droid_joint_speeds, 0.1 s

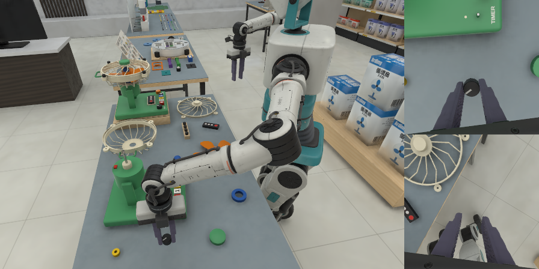R joints 116 68 -115 127 -83 84 -90, 352 -285 211, 0 0 -100, -55 -83 0, 38. L joints 92 98 -117 81 93 -65 -73, 285 653 61, 1 1 -100, -83 -56 -1, 29. Torso joints 387. Base. Camera 4 982 756, 34 -74 -59, -92 -40 -2

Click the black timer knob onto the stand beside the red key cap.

[0.00, 0.00, 0.00, 0.00, 0.00, 0.00, 0.00, 0.70, 0.00, 0.00, 0.30, 0.68, -0.21, -0.29, -0.52, 1.00, 0.000, 0.000, 0.000, 0.00]
